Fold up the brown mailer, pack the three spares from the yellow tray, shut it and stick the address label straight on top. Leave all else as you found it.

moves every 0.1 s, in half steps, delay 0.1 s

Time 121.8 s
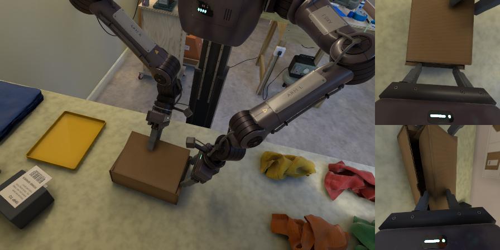C547 R487656365482578440477438425047e439553415 L518662346458590513530500595080e601553365

R503498508537500489511
R503500510537500491500
R503500512535500491500
R503502514535500489500
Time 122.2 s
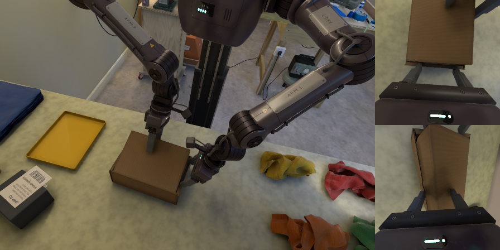C547 R488656367489592463473461412065e438550416 L518662346458590513530500595080e601553365

R503506514531500491500
R503514512523500494500
R501522510514500497503
R501526506
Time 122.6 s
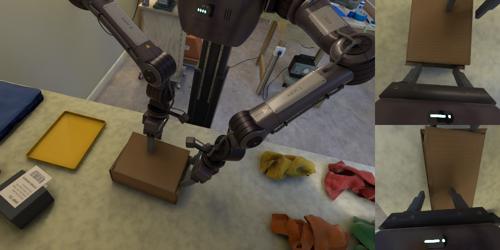C547 R489657369495599484471483406066e438551415 L518662347458590514531500595080e601553365

R500526504
R500522504
R498518500
R498516500e506504497
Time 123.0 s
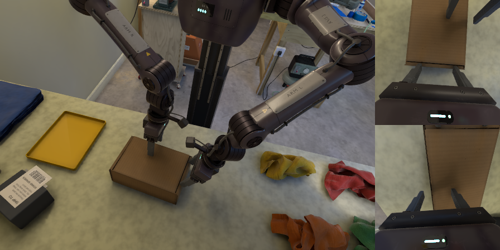C547 R489662370495599486471486405069e440554415 L518662347458590514531500595080e601553365

R498510500
R498506500
hold
hold
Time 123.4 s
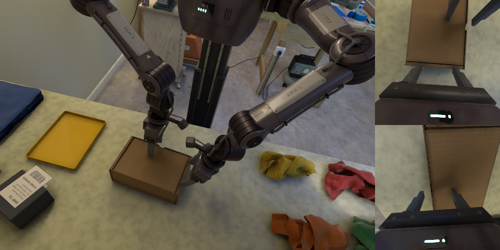C547 R489664370495599486471485405069e440554414 L518662347458590514531500595080e601553365

R494476499500500500500 L507506509
R484446501496500502477 L507492509
R449434504481504508500 L503478506
R413440510465508515500e435458553 L500466504498498498460
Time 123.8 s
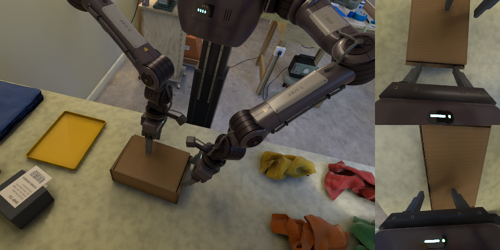C547 R486657370494598483471482406069e438551416 L519661347460590514531499595080e602553365

R392452515456508518500e430464566 L501468506498488498460
R387462512454508518500e427484576 L506476505500476498460
R385468508454508520500e423510596 L510478499500468498460
R389470502454508520500e424526614 L512476495500462498460
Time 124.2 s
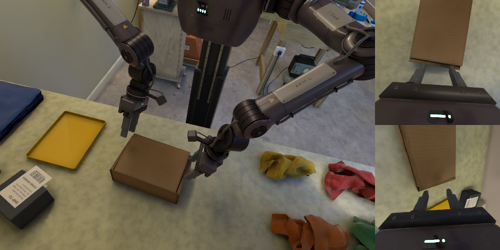C547 R462646372479586453470449419046e422544431 L520655347459591508519500598053e606550366

R404478494458508518500e445526604 L512478497500464498460
R419484485465506515500e470508572 L512482501500468498460
R428486480467506515500e490486523 L510482499500472498500
R429488466467506515500e505484484 L510482497500472498500
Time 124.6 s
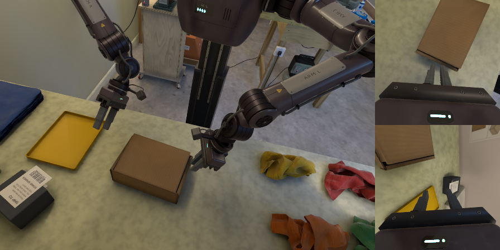C547 R442642371465565433475424440046e411548453 L522650347460592498492499600006e612548367

R432494452467506515500e508518475 L512482497500470498500
R431496444463506515500e510552475 L510480499500470498500
R419498439458506516500e519566464 L510482501500472498500
R414496432456506518500e528578458 L508484501500476498500
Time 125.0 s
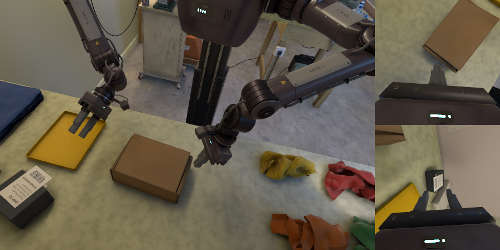C547 R425641361455542421482409462046e412551450 L524646345463592489470500595000e615547368

R429496438460506517500e529584472 L506492501500486498500
R450498453469504513500e528576482 L502496500
R476496476481502508500e519544490
hold
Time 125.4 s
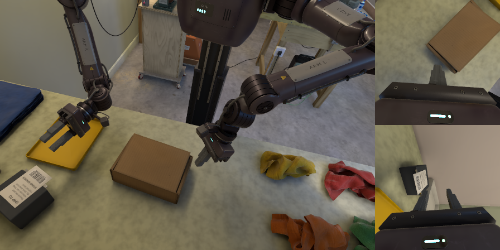C547 R410641349448515416492401487046e417567444 L524645345465593486462500592000e615547369

hold
hold
L502500502
R502500500
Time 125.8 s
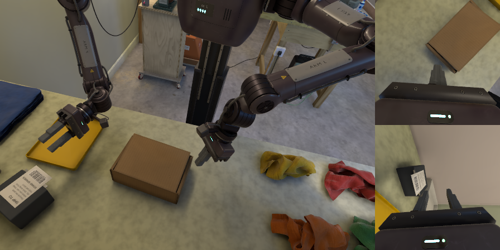C547 R410641349448514416493401488046e418568444 L525644345465593486462500592000e615546369

R502500500
R502500500 L500500502
hold
hold
R502502500500500500486 L497500506
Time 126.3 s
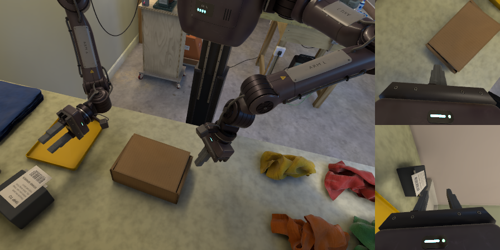C547 R410641349448514416493401488046e418569443 L524645345465593486462500593000e615547369

R502520496 L476504520
R501540492e516544501 L451508538
R497560490e525568508 L427514554e428514478
R493574485500500500494e538578507 L410518566e410518478
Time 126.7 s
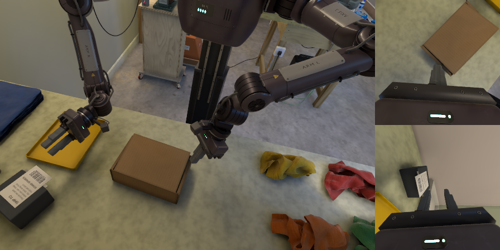C547 R410646347448514416493401489032e420573443 L519646349465593486462500593000e610548367

R486568477e545568496 L401520572e399524483
R481552468e544548484 L408526568e400530491
R481526464 L432536548
R487506469500500500488 L460548527
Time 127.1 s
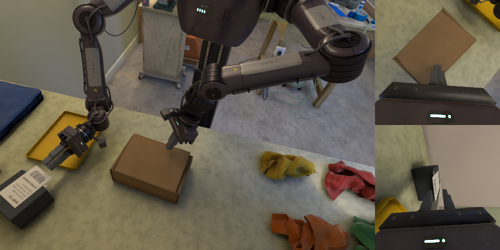C547 R407660342448513416493401489026e428587442 L498651364465593486462500592000e589553364

R493494483 L485544511
R500488496502500500486 L499534506
L504530504
L504528502
